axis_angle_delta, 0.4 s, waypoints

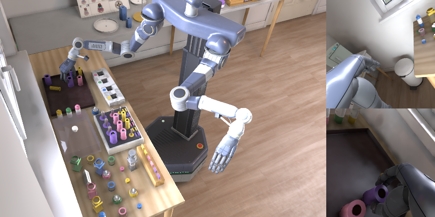R 448 -559 57, 0 0 -100, 100 -3 0, 33, tips 15 22 124, 24 70 126, 6 70 126, -10 40 66, -21 39 59. L 455 510 242, 20 2 -98, -97 -10 -20, 96, tips 15 12 123, 21 -106 124, 4 -106 125, -13 -107 122, -28 -104 102. Base. Camera 1263 762 1442, -55 -39 -74, -64 77 7

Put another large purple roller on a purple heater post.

right position: 0.4 0.3 2.0; gripper: 1.6; thumb: 0.2 1.9 -0.5; index: -0.1 -0.9 -0.2; middle: -0.1 -0.9 -0.4; ring: 0.0 0.0 -0.5; little: 0.1 0.1 -0.4
left position: 0.0 0.0 0.0
base: 0.0 -0.1 0.0
